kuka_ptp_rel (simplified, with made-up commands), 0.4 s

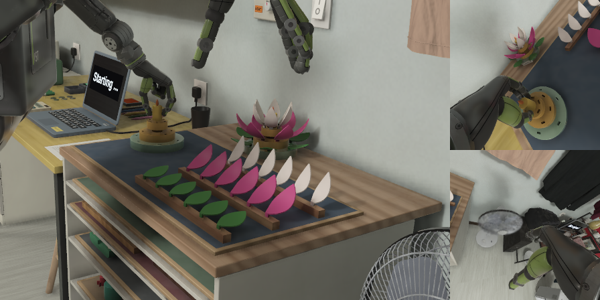R joints 80 79 -43 114 -98 93 -149, 421 -379 387, 0 -1 -100, 100 0 0, 96, tips 15 -12 123, 21 106 124, 4 106 125, -13 107 122, -28 104 102. L joints 40 115 -82 119 54 -14 46, 288 514 107, -1 0 -100, -99 -14 1, 24, tips 14 -25 124, 24 -65 125, 6 -64 125, -10 -43 56, -22 -42 51. Torso joints 455. Base. Camera 334 -1085 493, 9 95 -29, 100 -8 4

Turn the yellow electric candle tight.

R: PTP_REL {A1 -0.04, A2 -0.05, A3 -0.04, A4 -0.10, A5 -0.05, A6 -0.04, A7 -0.06}
L: PTP_REL {A1 22.06, A2 -3.81, A3 -12.56, A4 8.71, A5 -18.50, A6 -34.15, A7 39.20}
L: GRIP(38.4)
L: SET_thumb({thumb_x 0.9, thumb_y 2.1, thumb_z 0.0})
L: SET_index({index_x -0.2, index_y -7.3, index_z 0.1})
L: SET_middle({middle_x 0.0, middle_y -9.0, middle_z 0.2})
L: SET_ring({ring_x 0.3, ring_y 2.9, ring_z 7.8})
L: SET_little({little_x 0.3, little_y 1.8, little_z 6.7})
